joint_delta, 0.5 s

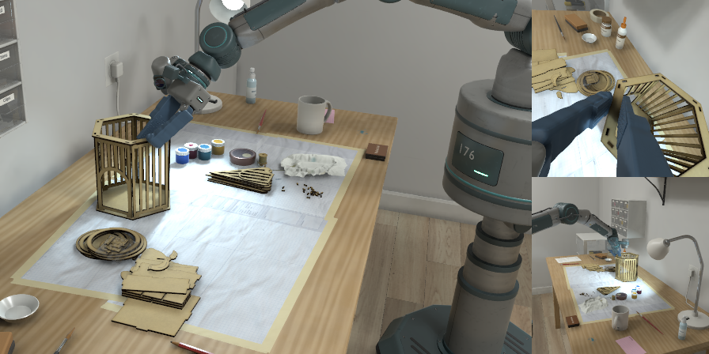R joints 19 69 51 50 26 114, 905 -219 171, 71 10 -70, 13 -99 -1, 14. Torso joints 218. Camera 1346 952 682, -48 -77 -43, -86 51 6

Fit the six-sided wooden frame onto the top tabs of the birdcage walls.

R502501498499502500495
